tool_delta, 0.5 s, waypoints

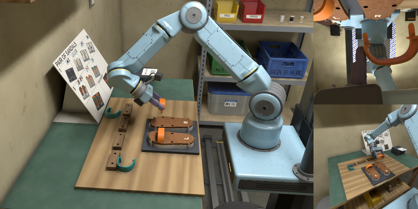R 24 590 964, 78 62 -10, 0 16 99, 65. Camera 718, 1 52 86, 100 -2 0

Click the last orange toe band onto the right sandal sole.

R529496526496493518488
